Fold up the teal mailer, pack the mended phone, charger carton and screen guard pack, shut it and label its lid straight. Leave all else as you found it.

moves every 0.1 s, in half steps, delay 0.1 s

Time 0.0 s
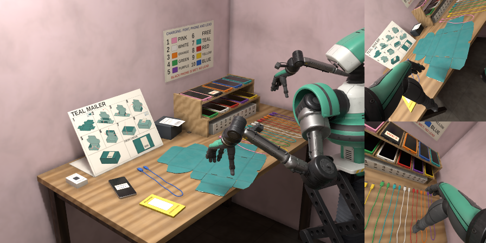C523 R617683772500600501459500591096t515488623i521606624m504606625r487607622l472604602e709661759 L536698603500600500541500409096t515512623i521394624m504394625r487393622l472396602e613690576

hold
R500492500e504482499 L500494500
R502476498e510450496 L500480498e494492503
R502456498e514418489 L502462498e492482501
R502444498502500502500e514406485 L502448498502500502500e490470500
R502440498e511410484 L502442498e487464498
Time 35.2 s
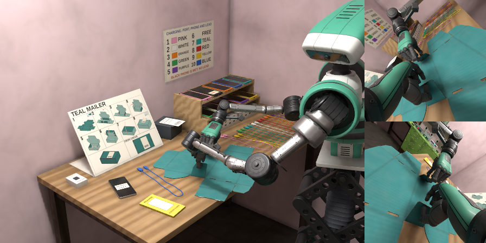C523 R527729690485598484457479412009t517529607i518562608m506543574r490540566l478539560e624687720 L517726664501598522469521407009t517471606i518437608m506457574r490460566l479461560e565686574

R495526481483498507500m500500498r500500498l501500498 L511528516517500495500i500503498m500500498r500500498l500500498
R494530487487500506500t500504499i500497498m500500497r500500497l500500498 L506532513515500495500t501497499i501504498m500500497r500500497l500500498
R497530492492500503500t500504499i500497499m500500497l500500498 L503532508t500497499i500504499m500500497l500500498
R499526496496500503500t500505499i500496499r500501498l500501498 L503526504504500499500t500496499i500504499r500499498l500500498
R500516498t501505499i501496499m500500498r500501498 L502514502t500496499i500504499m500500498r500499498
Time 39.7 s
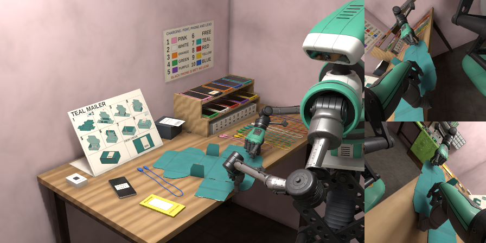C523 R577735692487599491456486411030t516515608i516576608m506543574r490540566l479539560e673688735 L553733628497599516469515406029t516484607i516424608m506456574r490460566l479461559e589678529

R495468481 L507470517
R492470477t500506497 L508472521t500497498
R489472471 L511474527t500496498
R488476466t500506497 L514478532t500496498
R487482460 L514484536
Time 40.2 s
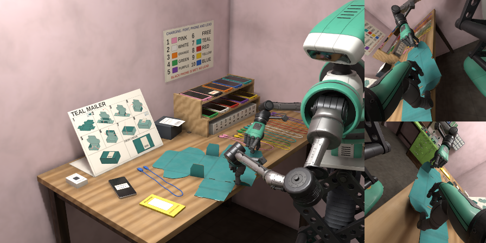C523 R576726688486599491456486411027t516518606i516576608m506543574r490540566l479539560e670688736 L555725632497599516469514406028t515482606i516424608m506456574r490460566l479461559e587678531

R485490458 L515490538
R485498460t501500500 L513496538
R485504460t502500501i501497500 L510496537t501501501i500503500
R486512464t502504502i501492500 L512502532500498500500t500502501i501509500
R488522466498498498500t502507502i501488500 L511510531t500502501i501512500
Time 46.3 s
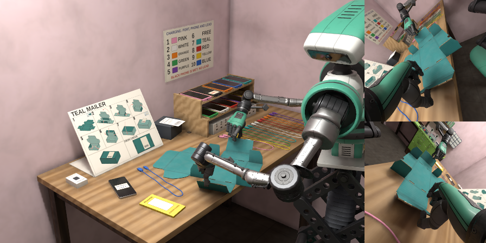C523 R559726716486599491457486411024t516521605i516576607m507543574r490540566l478539559e655686738 L522724622496599515472513405026t517480605i516423607m507456574r490460566l479461559e578680539

R508532525t499500500 L490530475t499499500
R508530525t499499500 L489528473t499500500
R508526525t499498501 L489524473
R507514517t500497501 L495514481t500502501
Lt501502501
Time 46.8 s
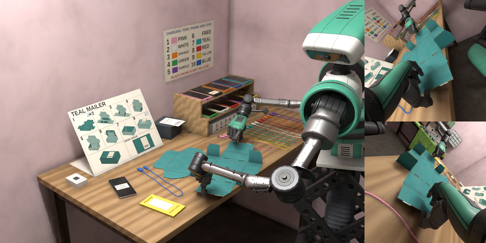C523 R561733722487599490458485411025t516520606i516576607m507543574r490540566l478539559e656686737 L519730615497599516472514405026t515480605i516423607m507456574r490460566l479461559e579680539

R502500500 Lt501502501
hold
hold
L500500500
R502502500 L503496506500498498500t500497500i500503500
R501518494496500503500 L514474532503486495500t501491500i501508501
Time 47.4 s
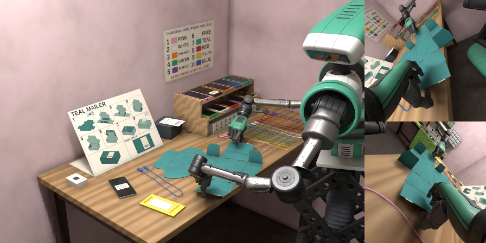C523 R561733722487599490458485411027t516518606i516576607m507543574r490540566l478539559e656686737 L519731615497599516473514405027t516482607i516424607m507456574r490460566l479461559e579680539

R500532490494502503500 L527450564507472491500i501506500
R501528492494502501500 L536436581510464488500t500496499i500503499m500500499r500500499l500500499e508494488
R500512498 L539434583510462488500t499504500i500502500m499500500r501500500l500499500
L539434583510462488500t500499500i500504500
L539438583510462488500t500499500m500500501l500500501
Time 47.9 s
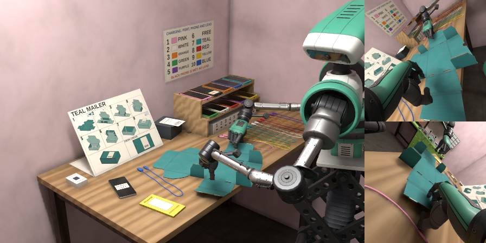C523 R561738721486598487457482411027t516518606i516576607m507543574r490540566l478539559e656688735 L528716634501598522502521402018t517477607i517431608m506456574r491460566l479461559e580679537

L536452581510462488500t501497500i501504500r499500500
L536472579508462486500t500496500i500502500
Rt501499500 L536500577508462486500t501495498i501506498m500500499r500500499l500500499
L533522573508462486500t500499500i500501500m500501500r500499500l501500500
Rt501499501 L535540571507462485500t500500499i500502500m500500499r500499500
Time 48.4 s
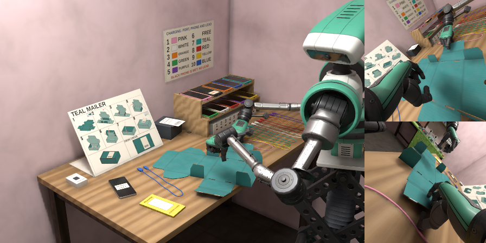C523 R561738721486598487457482411027t516518606i516576607m507543574r490540566l478539559e656688735 L537711653504596529535526410009t517470605i518437607m506457574r490460566l479461559e581686544

L535546571506462485500t500501501i500498501m500500501r500500501
L535548571506464485500
Rt500499500 L535550571506464487500
L535554571506462485500
R500500498 L534558567504464487500
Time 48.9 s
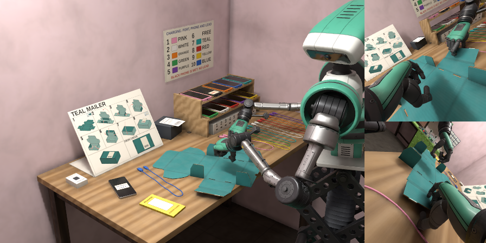C523 R561738721486598487457482411027t516518606i516576607m507543574r490540566l478539559e656688736 L545722671507593536565523428011t517471606i518435608m506457575r490460566l479461560e591701560

R496500490 L527562552503476491500
R492500479 L518564533501488496500
R489500471 L509558515
R489498469 L505546505
R490488475 L502528502
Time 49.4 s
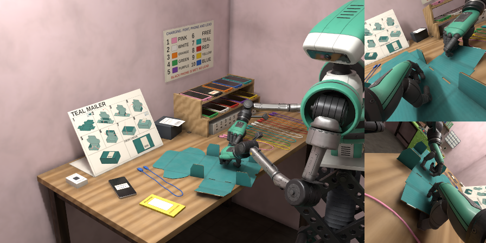C523 R559738716486598487457482411028t516517607i516576607m507543574r490540566l478539559e655689734 L549735680507592539574521436010t518471606i518435608m506457575r490460566l479461560e600706568

R491474481 L502524500
R491460485
R491450483t500501500
R491448481 Lt499501502
R490448479
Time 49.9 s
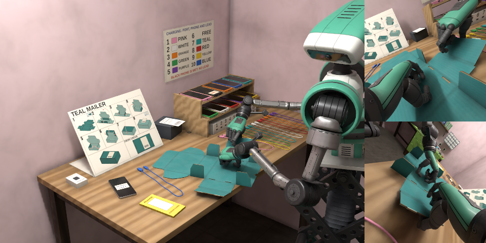C523 R558728711485598487457482411028t516517607i516576607m507543574r490540566l478539559e654688735 L549735680507592538574520436010t518470605i518435608m506457575r490460566l479461560e599706569

R490450475 Lt498502502
R487452472t500501499
R484456466
R483460462
R483464458 Lt498502503
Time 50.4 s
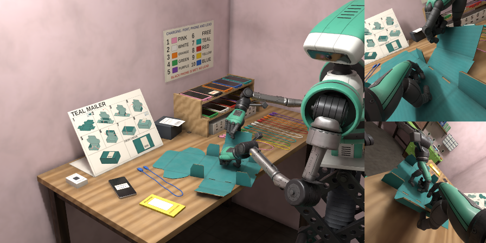C523 R555716704485598487457482412027t516518606i516576607m507543574r490540566l478539559e650687736 L549735680507592538574520436010t518471605i518435608m506457575r490460566l479461560e599706569

R482468456
R480472455
R480478457
R485488472 Lt498503503
R492496489
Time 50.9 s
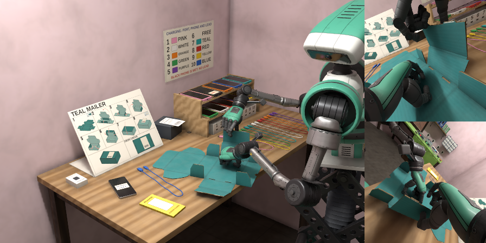C523 R551710693486598487457482412027t516518606i516576607m507543574r490540566l478539559e644687734 L549735680507592538574521436010t518470606i518435608m506457575r490460566l479461560e599706569

hold
hold
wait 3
R496504503 Lt497504504
R494504503
hold
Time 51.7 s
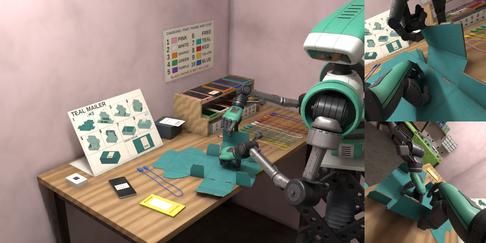C523 R550710693485598487457482412027t516518606i516576607m507543574r490540566l478539559e644687733 L549735680507592538574521436010t517471606i518435608m506457575r490460566l479461560e599706569

hold
hold
R506502525t500499500
R516504548
R521502561
R520496559 L499518496t497508504i499497500
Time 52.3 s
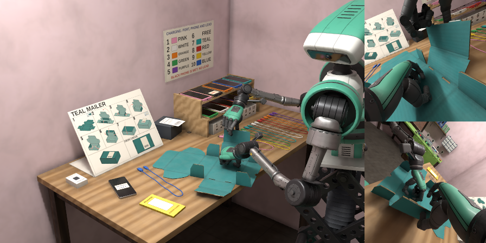C523 R553710700485598487457482412028t516517606i516576607m507543574r490540566l478539559e648686736 L549735680507592538574521436010t517471606i518435608m506457575r490460566l479461560e599706569

R518488558 L490490475t497512502i499491500
R517484550t500503500i500497500 L479456451t495518503i499489500
R506488513496514499500t500501500i501492500 L470430432501506504500t495517501i499492500
R495494470491528495500t500502500i500498500 L469424426499514506500t500504498
R487500445487538494500t501508498i501495498m500500498r500500499l501500499 L469446426495524509500t503496498
